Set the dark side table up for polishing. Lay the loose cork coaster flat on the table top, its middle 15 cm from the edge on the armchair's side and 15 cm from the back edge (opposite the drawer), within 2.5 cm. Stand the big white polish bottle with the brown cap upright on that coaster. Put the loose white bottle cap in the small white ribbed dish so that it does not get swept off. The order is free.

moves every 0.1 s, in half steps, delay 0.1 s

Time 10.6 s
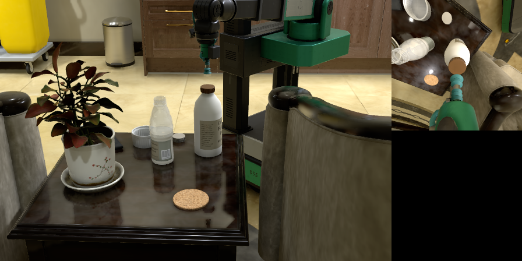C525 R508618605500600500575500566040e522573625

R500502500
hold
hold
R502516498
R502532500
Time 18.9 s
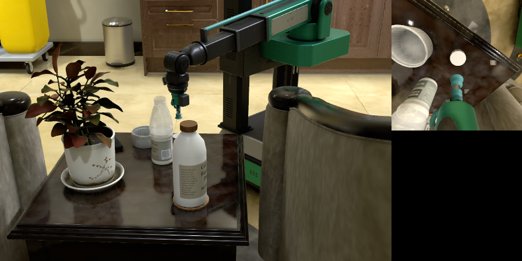C525 R483666626500600500575500566040e501614644

R498526504
R500514502
R500504500
hold
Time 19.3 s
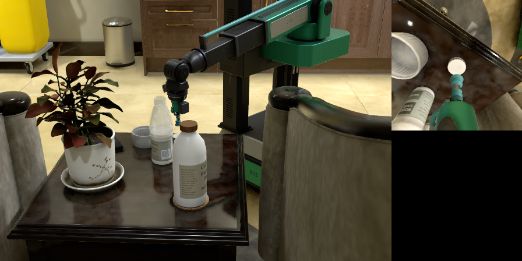C525 R483672628500600500575500566040e501620645

hold
R500516500
R498532500
R498542500
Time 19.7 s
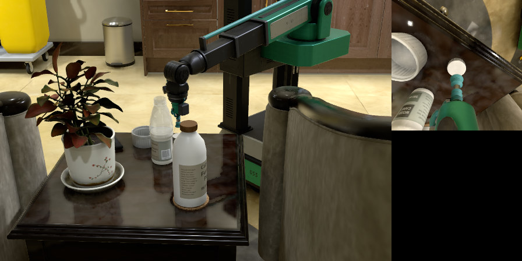C525 R483674628500600500575500566040e501621645

R500540502
R500532502
R500522500
R500514500
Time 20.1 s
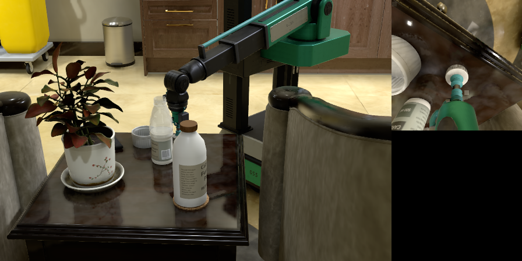C525 R483682628500600500575500566040e501628645

R500506500
hold
R500502500500500500460
hold
hold
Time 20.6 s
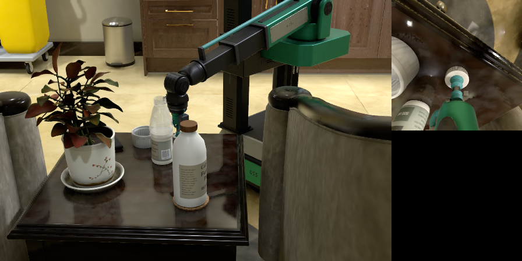C525 R483683628500600500575500566040e501629645

hold
hold
hold
hold
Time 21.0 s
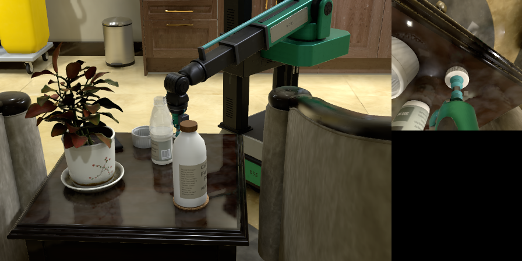C525 R483683628500600500575500566000e501630645

hold
R500490500
R500478500
R500464500
R500458500
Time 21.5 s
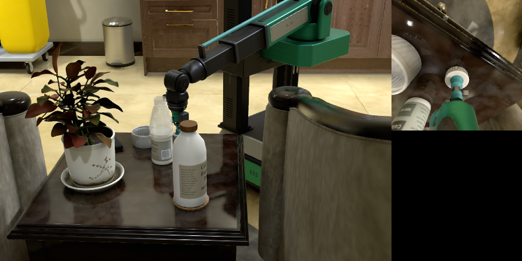C525 R483680628500600500575500566000e501628645

R500460500
R500464500
R500478500
hold
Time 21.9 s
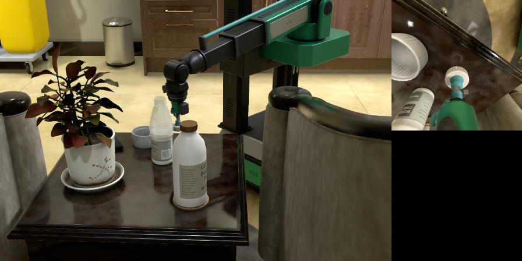C525 R483672628500600500575500566000e501620645

hold
R488490498
R474478494
R456468492
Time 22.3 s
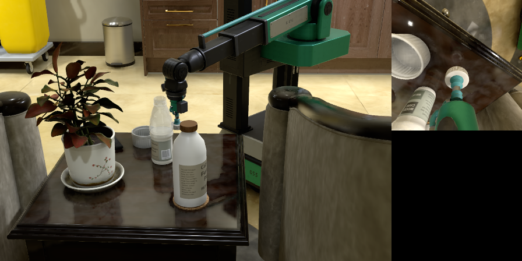C525 R481670628500600500575500566000e500619645

R442464489
R424468485
R414480483
R412506483
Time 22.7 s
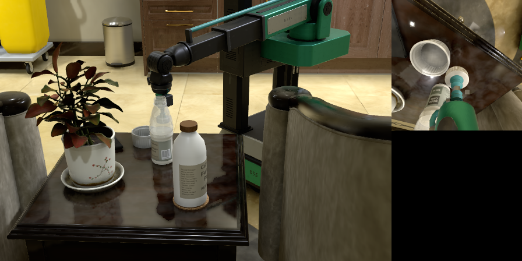C525 R468663625500600500575500566000e489613642

R424532485
R452552491
R480562498
R496558500
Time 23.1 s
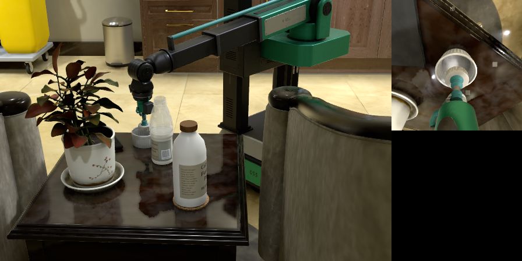C525 R454671623500600500575500566000e474618639

R500548500
R500534500
R500522498500500500530
R500510500
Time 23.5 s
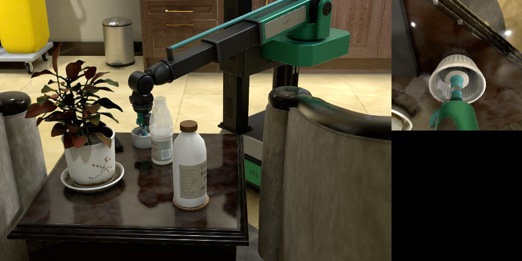C525 R454680623500600500575500566000e473627638

hold
R502502500
hold
hold
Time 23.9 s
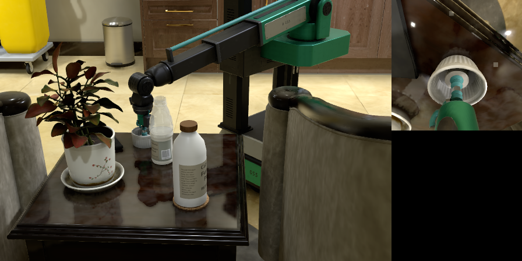C525 R454681623500600500575500566040e473628638

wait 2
R500480500
R500456500
R500430500
R500412500
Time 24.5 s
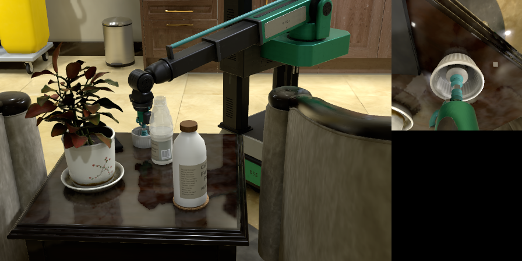C525 R454677623500600500575500566040e473625638

R500406500
R500410500
R500430500
R500450500
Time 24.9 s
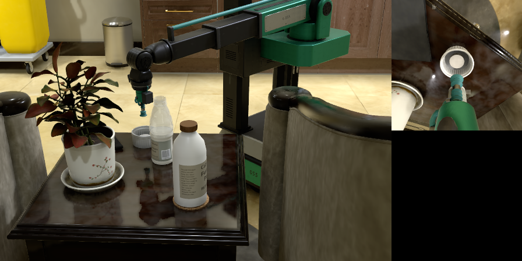C525 R454658623500600500575500566040e474608639

R500472500
R500490500
hold
hold
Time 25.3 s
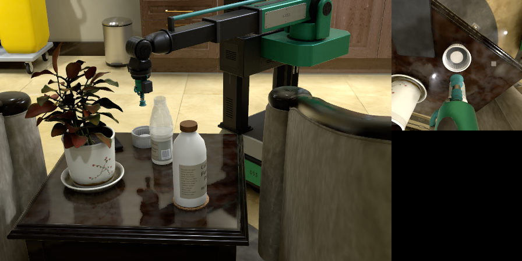C525 R454651623500600500575500566040e474602639

hold
hold
hold
hold
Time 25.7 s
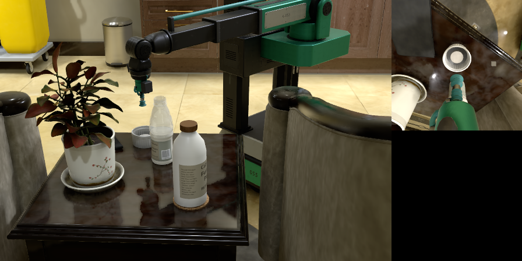C525 R454651623500600500575500566040e474602639

hold
hold
hold
hold
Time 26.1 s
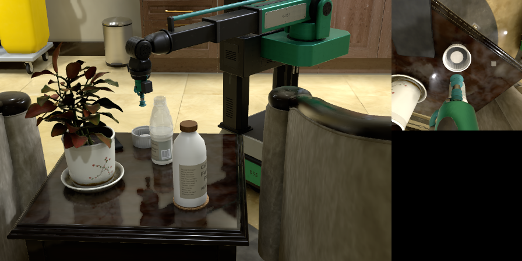C525 R454651623500600500575500566040e474602639

done
